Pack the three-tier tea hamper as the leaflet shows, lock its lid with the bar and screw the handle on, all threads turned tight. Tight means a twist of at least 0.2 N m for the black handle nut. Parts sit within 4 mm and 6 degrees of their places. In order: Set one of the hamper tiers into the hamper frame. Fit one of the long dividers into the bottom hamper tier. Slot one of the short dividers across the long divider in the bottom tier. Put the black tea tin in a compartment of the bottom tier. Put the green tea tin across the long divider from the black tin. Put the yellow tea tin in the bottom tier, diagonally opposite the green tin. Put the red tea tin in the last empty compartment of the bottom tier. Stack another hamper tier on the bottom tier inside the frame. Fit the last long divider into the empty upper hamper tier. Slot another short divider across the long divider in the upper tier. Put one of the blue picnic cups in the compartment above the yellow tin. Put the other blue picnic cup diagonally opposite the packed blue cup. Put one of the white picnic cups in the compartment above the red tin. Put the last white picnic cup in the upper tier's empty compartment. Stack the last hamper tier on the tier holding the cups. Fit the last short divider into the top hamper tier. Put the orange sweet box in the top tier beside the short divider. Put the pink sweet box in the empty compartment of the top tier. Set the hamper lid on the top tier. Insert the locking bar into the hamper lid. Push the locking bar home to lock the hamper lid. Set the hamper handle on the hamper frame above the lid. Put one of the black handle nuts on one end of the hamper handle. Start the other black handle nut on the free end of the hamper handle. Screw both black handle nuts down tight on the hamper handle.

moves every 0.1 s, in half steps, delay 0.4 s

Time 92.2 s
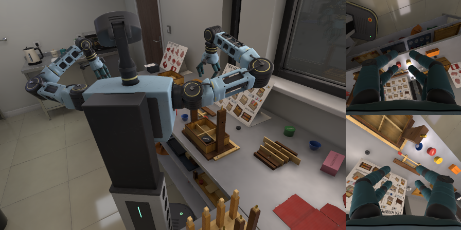C533 R541607506491598516412485546051t518466631i519533631m481534631r481466630e581581436 L392607524521596521479484596022t519519631i519481631m481481631r481519631e334590465

R638576455498516489500
R645582453497516489500
R648584451497516489500
R648584451495516486500
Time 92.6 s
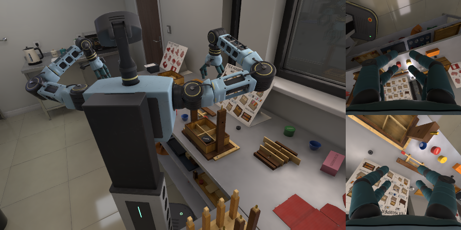C533 R550612504493599516414486548060t518462631i519538631m481538631r481462630e583587428 L393607524521596521479484596022t519519631i519481631m481481631r481519631e334590465

R648582451495518486500e490540438
R650582452495518486500
R650582452497516487500
R650584452495516488500
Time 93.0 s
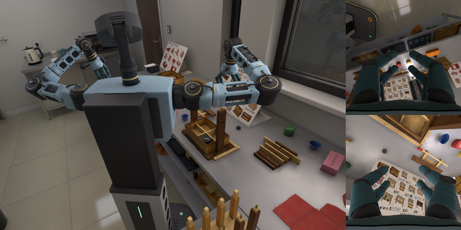C533 R569623498498599515417490555061t518462631i519539631m481538631r481461630e583593419 L393606524521596521479484596022t519519631i519481631m481481631r481519631e334590465

R648584451495516486500
R650582452495518486500
R650582452495518486500
R650582452495516486500e503500515
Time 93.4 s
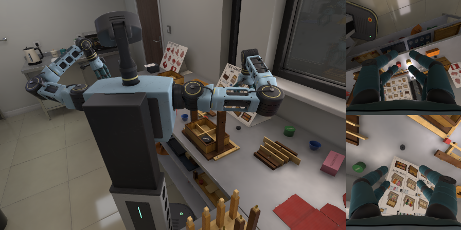C533 R592635491505599512422496562061t518462631i519539631m481539631r481461630e582598410 L393606524521596521479484596022t519519631i519481631m481481631r481519631e334590465

R650582452495516486500
R647582453495516486500
R645582455495516488500
R634578456495516488500
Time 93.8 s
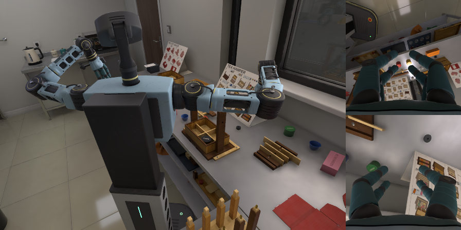C533 R615648484511599509427502569061t518462631i519539631m481539631r481461630e581599408 L393606524521596521479484596022t519519631i519481631m481481631r481519631e334590465

R607568466497512489500
R574556477
R542536488500504492500
hold
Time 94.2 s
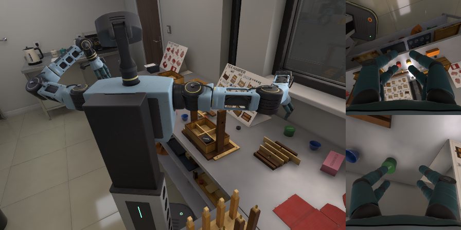C533 R638662476516599504433507574061t518462631i519539631m481539631r481461630e583598414 L393606524521596521479484596022t519519631i519481631m481481631r481519631e334591465

R507506498
hold
hold
hold
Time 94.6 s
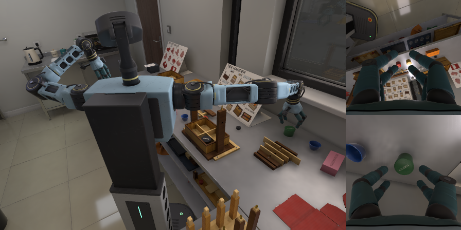C533 R652672472519598502438511577061t518462631i519539631m481539631r481461630e583596425 L393606524521596521479484596022t519519631i519481631m481481631r481519631e334591465

hold
hold
hold
R496496499
